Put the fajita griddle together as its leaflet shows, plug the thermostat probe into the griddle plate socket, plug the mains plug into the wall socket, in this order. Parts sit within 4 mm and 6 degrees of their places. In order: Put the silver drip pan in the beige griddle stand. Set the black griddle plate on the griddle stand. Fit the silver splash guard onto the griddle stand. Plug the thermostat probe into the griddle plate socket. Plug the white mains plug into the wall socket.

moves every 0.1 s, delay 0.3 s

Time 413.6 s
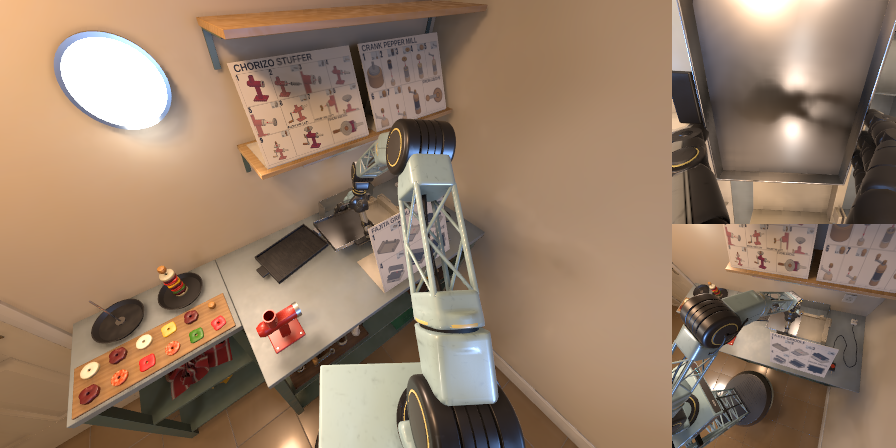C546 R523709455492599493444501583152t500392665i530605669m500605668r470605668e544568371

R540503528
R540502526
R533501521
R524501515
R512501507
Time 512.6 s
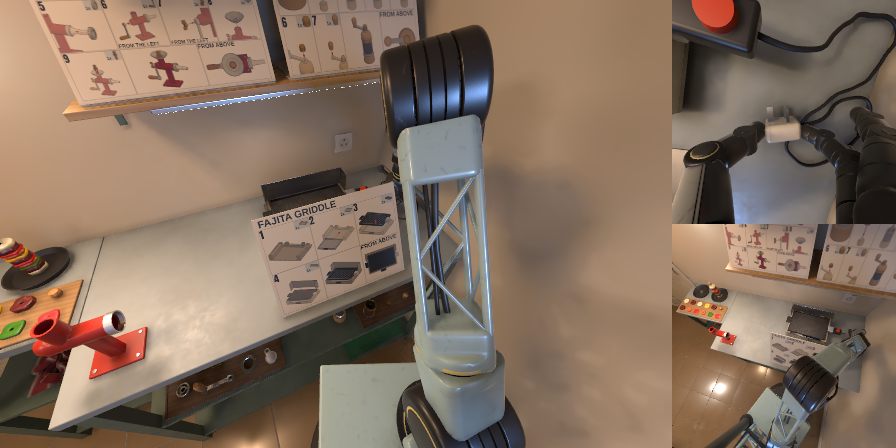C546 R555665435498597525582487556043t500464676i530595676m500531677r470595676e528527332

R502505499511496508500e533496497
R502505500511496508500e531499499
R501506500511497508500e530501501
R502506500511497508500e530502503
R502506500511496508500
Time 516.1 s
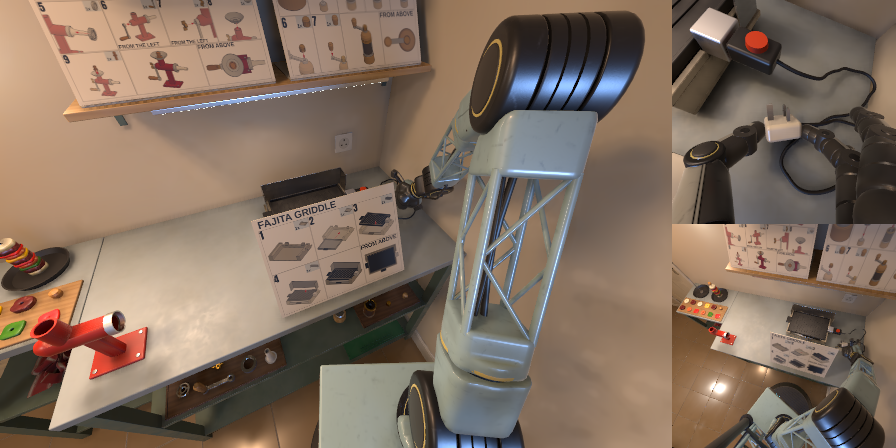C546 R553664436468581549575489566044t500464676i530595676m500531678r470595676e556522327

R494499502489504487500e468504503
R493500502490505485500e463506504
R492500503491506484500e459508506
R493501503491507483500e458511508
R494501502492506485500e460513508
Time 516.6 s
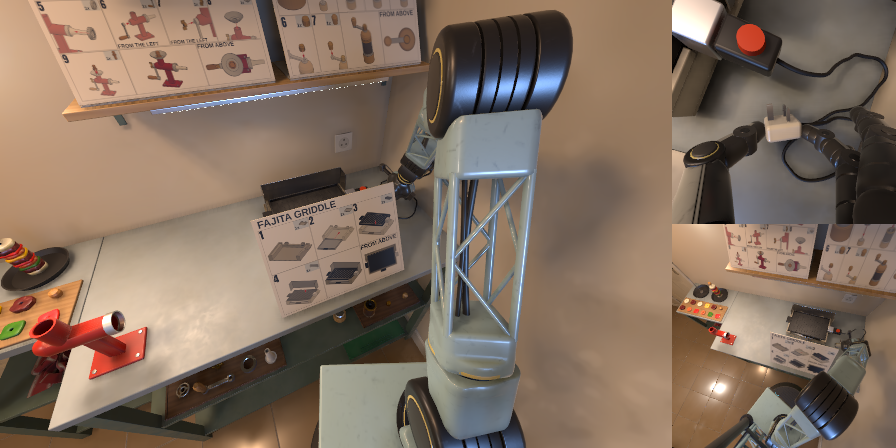C546 R551663437487593534576488564044t500464676i530595676m500531678r470595676e542523328

R496501501493505487500e464514508
R498501500495503492500
hold
hold
hold
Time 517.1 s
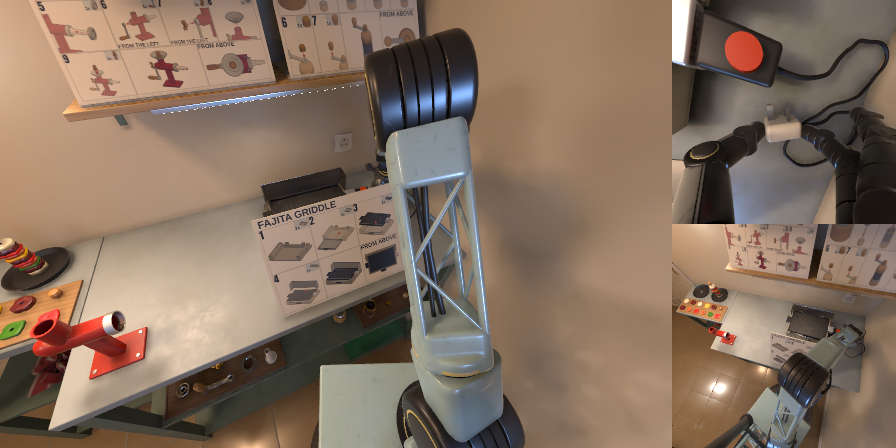C546 R549663438513597521578477559044t500464676i530595676m500531678r470595676e524528331

hold
hold
R500500500
R500501500
R500502500
R500503500
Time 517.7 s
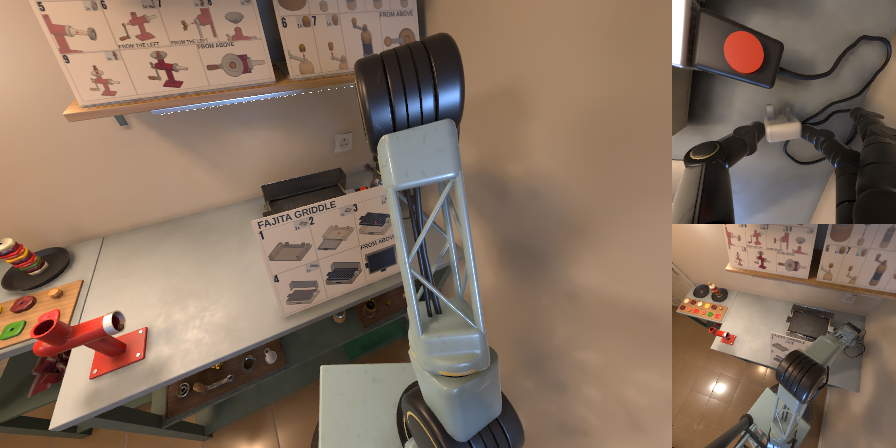C546 R549663438514597520578477559044t500464676i530595676m500531678r470595676e521529332

R500503500
R500503500
R500503499
R500503499
R500503500
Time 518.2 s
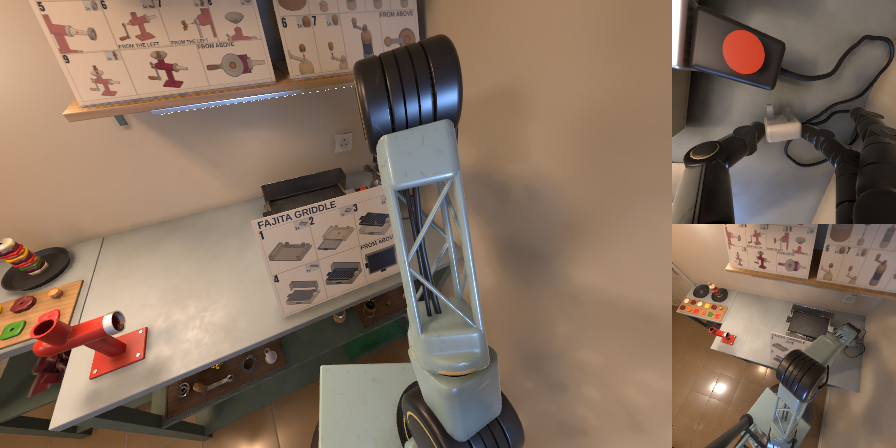C546 R549664438514597520578477559044t500464676i530595676m500531678r470595676e521530332

hold
R500500500
hold
hold
hold
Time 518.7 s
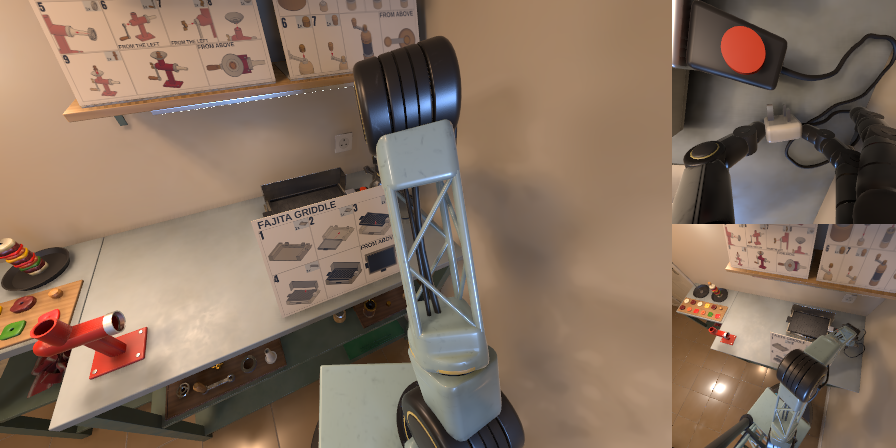C546 R549665438514597520578477559044t500464676i530595676m500531678r470595676e521530333

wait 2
Rm500488497
Rt500505499i500508496m500492498r500508496
Rt500499500i500520489m500501500r500520489
Rt500496500i500522487m500506500r500520488
Rt500495500i500520487m500507500r500516489
Rt500495500i500513490m500508500r500514489
Rt500498500m500507500
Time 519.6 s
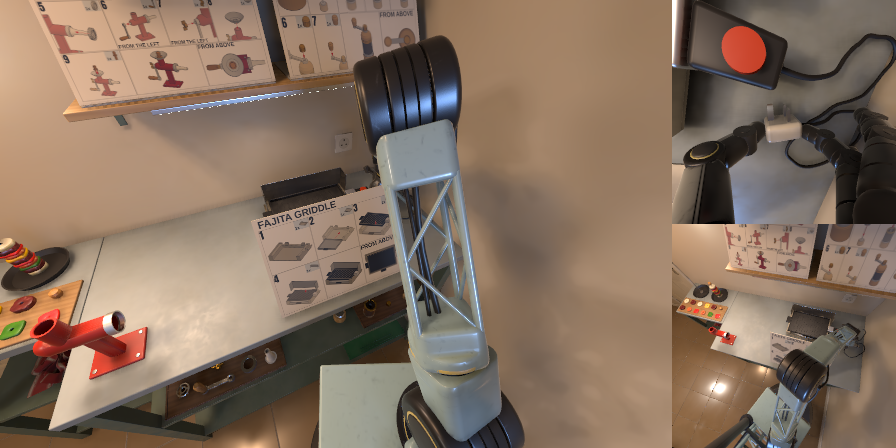C546 R549665438514597520578477559045t500464676i530603672m500532678r470603672e521530333

hold
Rm500505501
Ri500501499
hold
Rm500501500
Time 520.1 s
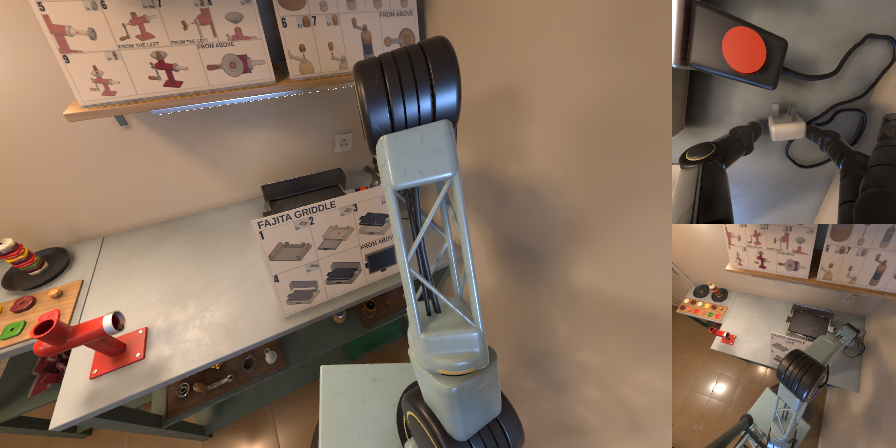C546 R549665438514597520578477559056t500459676i530624658m500539677r470624657e521530333

Rm500498500
Rm500497500
Rm500497500
R501499500498497504500
R501497500496494508500
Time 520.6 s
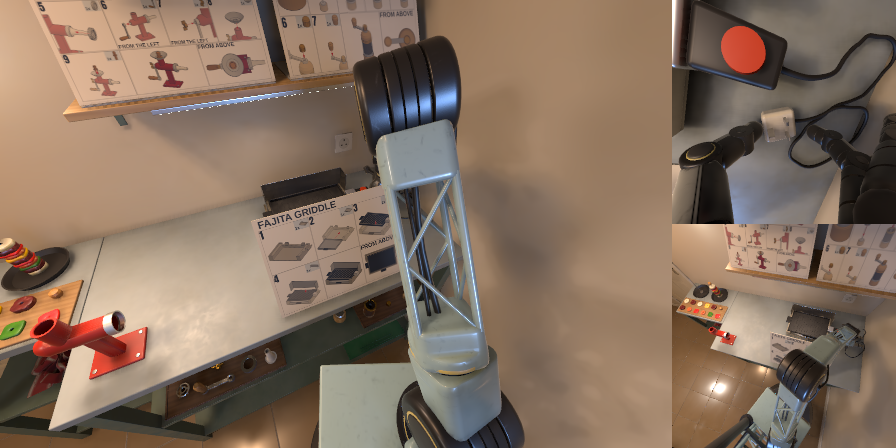C546 R549665438514597520578477559059t500459676i530625657m500542678r470625657e521530333

R503496501495492512500
R502496501494491514500
R502495501497491516500
R503496500500493518500
R503496498505497519500
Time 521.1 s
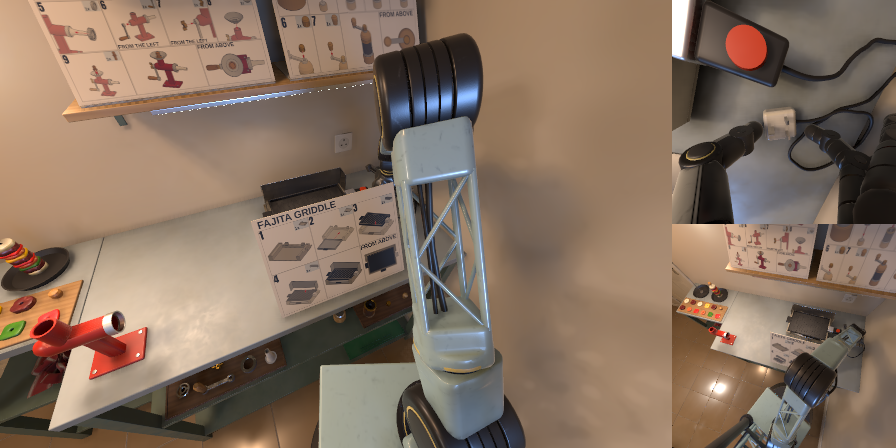C546 R548665438504599516575486565057t500459676i530625657m500539678r470625657e528529334

R504497498508500519500
R503498498511501518500
R503500498512502517500
R502501498514502515500e535496490
R502501498515503514500e530497491
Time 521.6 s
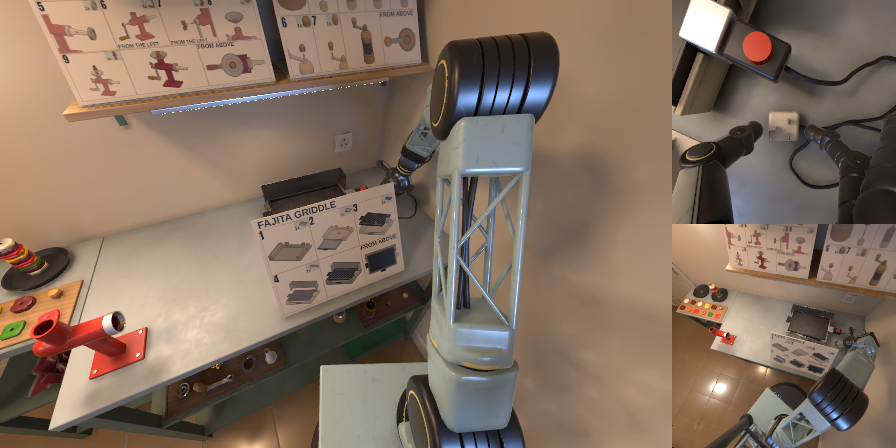C546 R549663438475595518570505572056t500459676i530625657m500539678r470625657e549527335

R502502497516503513500
R502503498515503513500
R503503498516503513500
R501503498516502513500e535509501
R501503497517501511500e525511506
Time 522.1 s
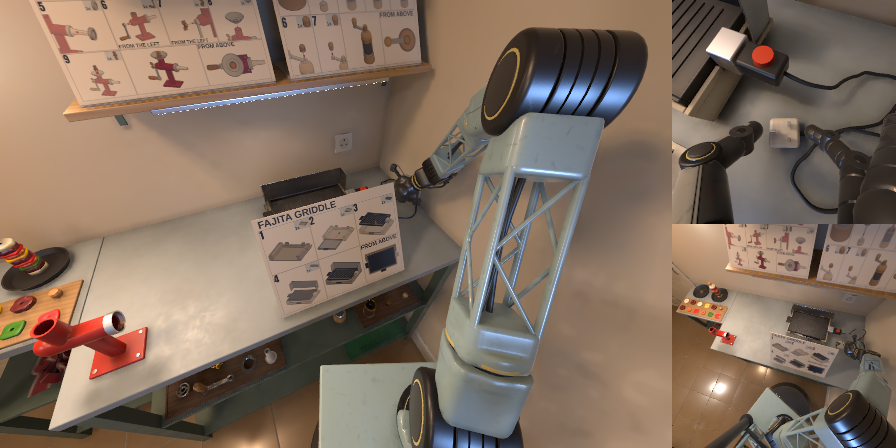C546 R549663438454580539571506571056t500459676i530625657m500539678r470625657e566526331

R501504498518501510500e515513512
R501505499518501510500e511516518
R501505499518501510500e513520521
R501505500517501509500e513522523
R501505499516501508500e514524522
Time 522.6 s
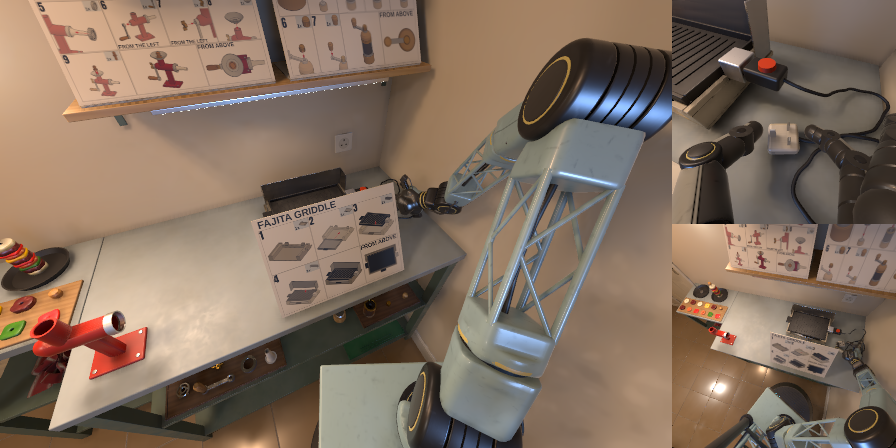C546 R550664437442556560572500570056t500459676i530625657m500539678r470625657e580530332

R501503500513501507500
R501502499509500505500
R501501499
R500501499502500501500
hold
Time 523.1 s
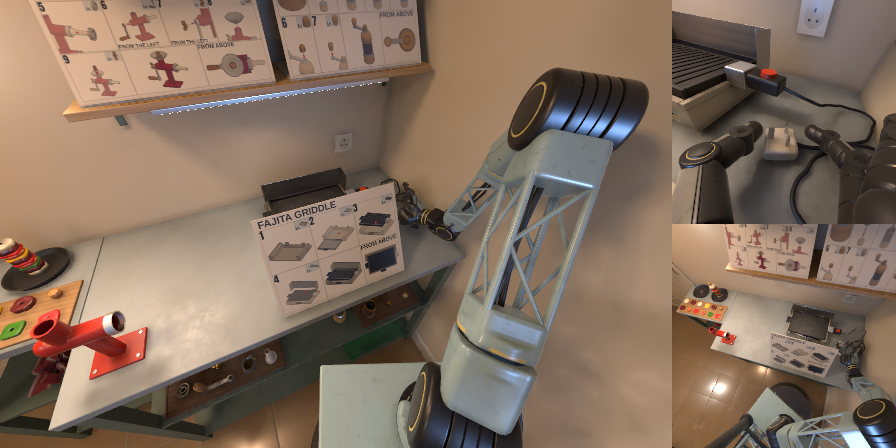C546 R550666437437530572573491568056t500459676i530625657m500539678r470625657e585539342

R499500500
hold
hold
R501500499495499497500
R502500497490499494500
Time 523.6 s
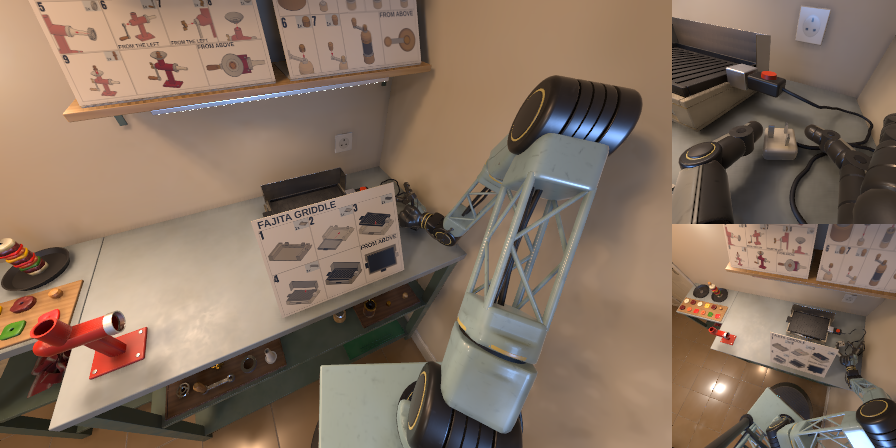C546 R550666437437525573573490567056t500459676i530625657m500539678r470625657e587542343

R502499496486498492500
R503501496484498490500
R503501497484498489500
R502501497484498489500
R502503498484498488500
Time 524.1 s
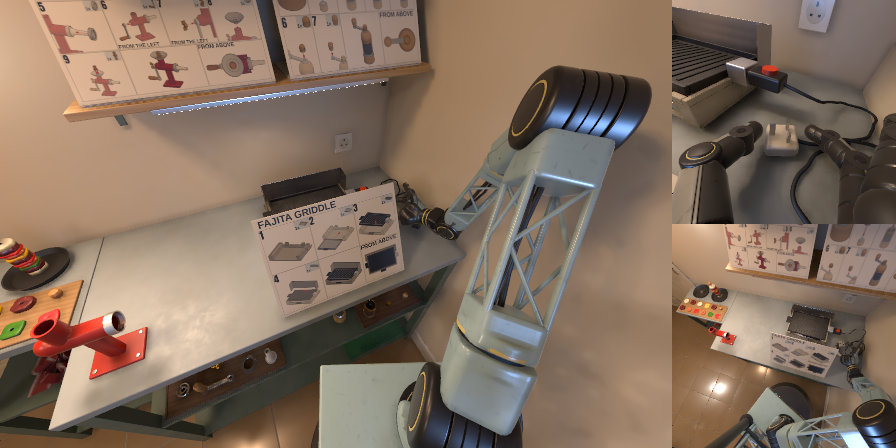C546 R551666436437537569572493569056t500459676i530625657m500539678r470625657e583537340

R501505499485498487500
R500505500486499487500
R500504501488499488500
R500503501492499492500
hold
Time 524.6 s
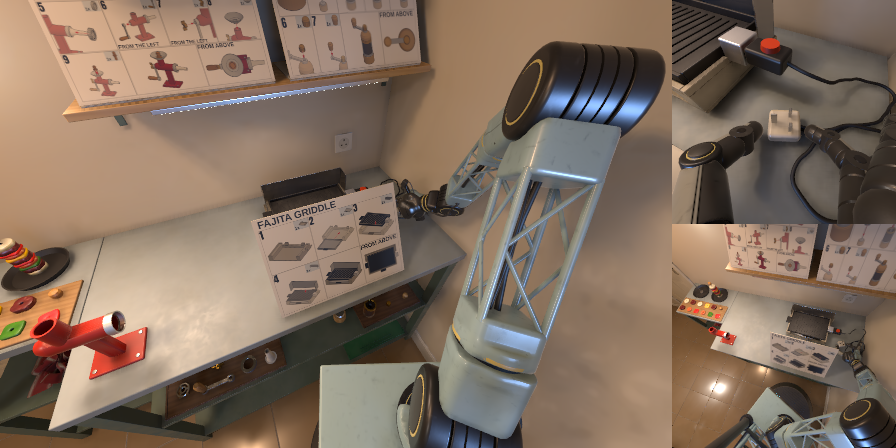C546 R552669434445565553569499573056t500459676i530625657m500539678r470625657e573529334

hold
hold
hold
hold
Rt500501500m500498500
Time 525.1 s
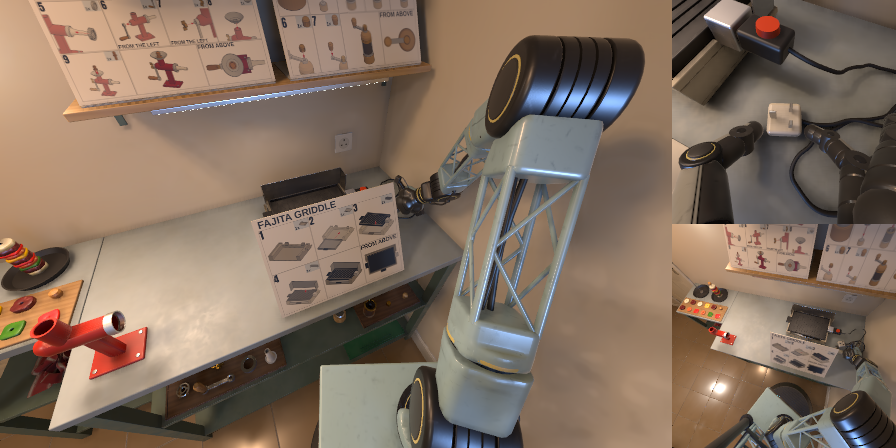C546 R552670434452576544568500573056t500459676i530625657m500538678r470625657e567528334

R501500500t500505500m500495500
hold
Rm500495500
Rt500505500m500495500
Rm500495500
Rt500501500m500498499
Rt500503499i500497503m500493498r500497503
Rt500506498i500493506m500489497r500493506
Rt500507498i500493506m500488497
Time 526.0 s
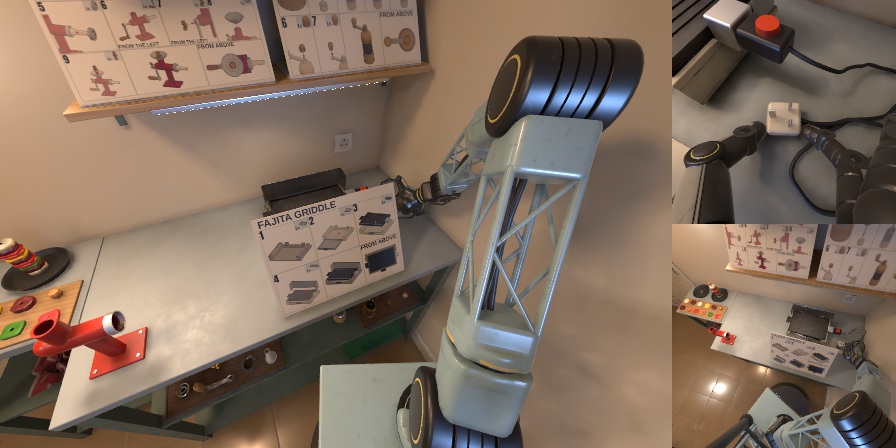C546 R552670434452576544568500574045t500464676i530625657m500533678r470625657e567528334

Rt500508498i500492506m500488497r500493506
R499497499498500498500i500492506r500492506
R498490500497501494500i500492506
R497485500494502491500i500492505r500492506
R498484500492503488500i500492505r500492505
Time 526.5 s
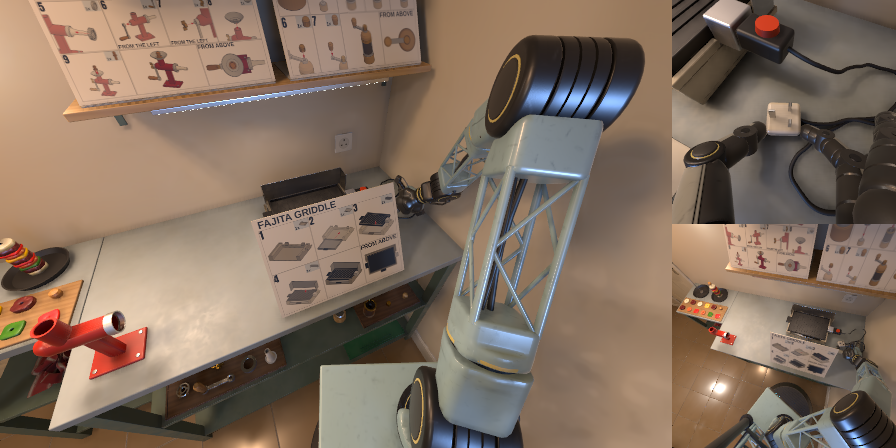C546 R553670435453576544568499574043t500465675i530617663m500531678r470621661e567528333

R498486500490503486500i500493505r500492505e469491490
R497487501489504485500i500492504r500492505e471494492
R498488501489505485500i500496502r500492505e471497496
R498490501488505485500i500500499r500492504e469500499
R498491500487506485500i500497501e469503503
